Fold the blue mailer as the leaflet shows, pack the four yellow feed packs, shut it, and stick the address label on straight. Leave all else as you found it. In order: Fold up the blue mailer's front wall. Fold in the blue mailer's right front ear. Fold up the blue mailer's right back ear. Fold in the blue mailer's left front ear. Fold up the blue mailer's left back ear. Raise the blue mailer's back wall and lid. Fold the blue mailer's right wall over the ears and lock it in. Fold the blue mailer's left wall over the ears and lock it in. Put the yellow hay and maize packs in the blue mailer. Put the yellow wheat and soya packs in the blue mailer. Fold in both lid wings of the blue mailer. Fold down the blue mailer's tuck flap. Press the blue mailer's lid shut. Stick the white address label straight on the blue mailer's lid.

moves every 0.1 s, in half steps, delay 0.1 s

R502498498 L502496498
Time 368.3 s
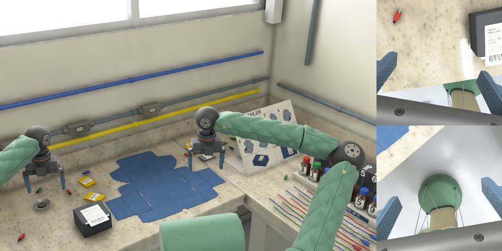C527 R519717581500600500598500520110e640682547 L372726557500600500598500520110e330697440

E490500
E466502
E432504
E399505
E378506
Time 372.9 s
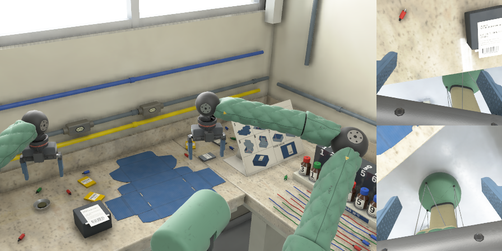C527 R519700581500600500598500520110e639666547 L372709557500600500598500520110e330682440

R503456498e492460507 L503456498e502454511
R503456498e492460507 L503454498e502454511
R503454498e492462507 L503452498e503454512
R502454496e491462508 L503452498e503454512
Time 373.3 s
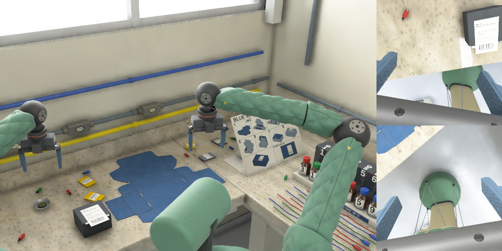C527 R519692581500600500598500520110e639659547 L372702557500600500598500520110e330675440

R502458496e492464510 L502458496e502456511
R503456498e492462510 L502456496e502454511
R503454498e492458507 L503452498e503450512
R503454498e492460507 L503452498e503452512
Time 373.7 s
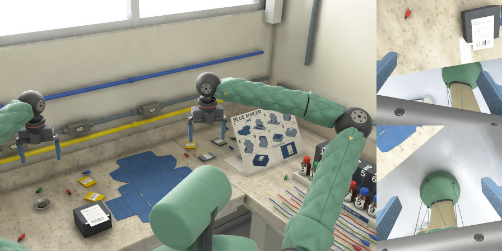C527 R519682581500600500598500520110e639648547 L372692557500600500598500520110e330664440

R503454498e491462508 L503452498e503454512
R503456498e491462508 L503454498e503456512
R503458498e491462508 L502456499e503454512
R503458498e492464510 L503458498e503456512
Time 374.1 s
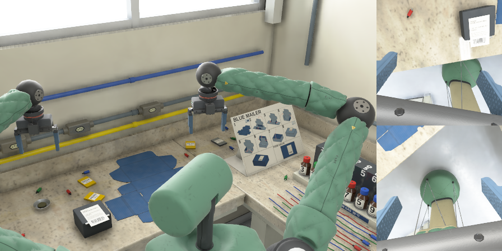C527 R519674581500600500598500520110e639640547 L372683557500600500598500520110e330655440

R503456498e492462510 L503456498e503454512
R502454496e491460508 L503454498e503452512
R502458496e491462508 L502456496e503454512
R503466498e492466510 L502464496e502458511
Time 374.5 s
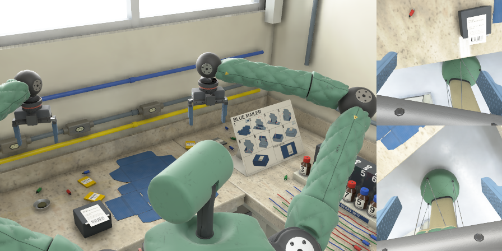C527 R519665581500600500598500520110e640631547 L372674557500600500598500520110e330646440

R503476498e493474511 L503474498e500466512
Re492486510
L503494498
hold
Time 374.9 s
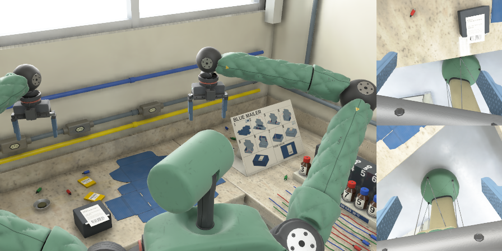C527 R519663581500600500598500520110e640627547 L372672557500600500598500520110e330642440

hold
hold
hold
B500495504
R503496498 B500486511
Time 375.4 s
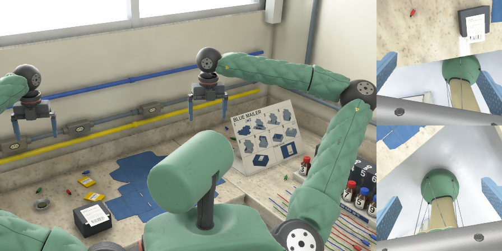C527 R519662581500600500598500520110e640627547 L372671557500600500598500520110e330643440

B500475521
B501464530
B501453538
B501445544
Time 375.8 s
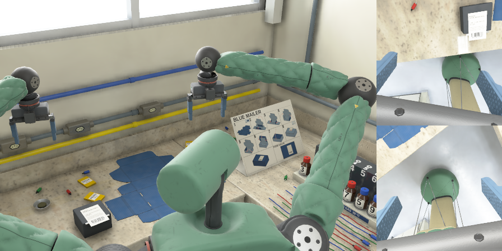C527 R519662583500600500596500526110e644627560 L374672549500600500596500526110e343642428

B502439549
B502437551
B502436552
B502439551
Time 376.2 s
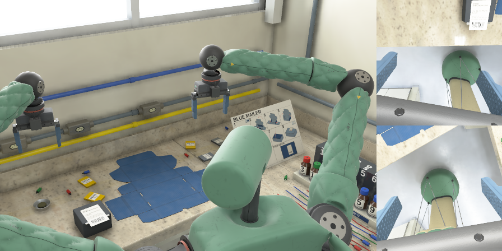C527 R522662588500600500593500538110e646627577 L382671536500600500593500538110e362642414

B502444546
B501451540
B501459533
B501471524
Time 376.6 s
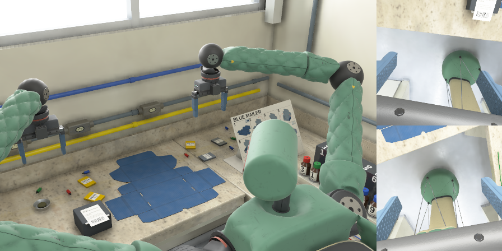C527 R521662593500600500587500550110e646627599 L390671523500600500587500550110e387643398

B500483514
hold
hold
hold
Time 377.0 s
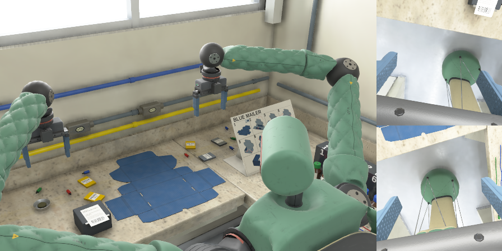C527 R522662595500600500584500554110e645627607 L394671518500600500584500554110e396643394

hold
hold
hold
hold
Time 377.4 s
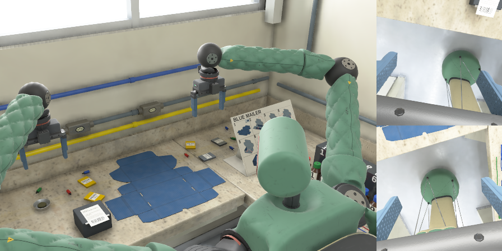C527 R521662594501600500584500554110e646627607 L392672517500600500584500554110e396643394

hold
hold
R502498498
E488503
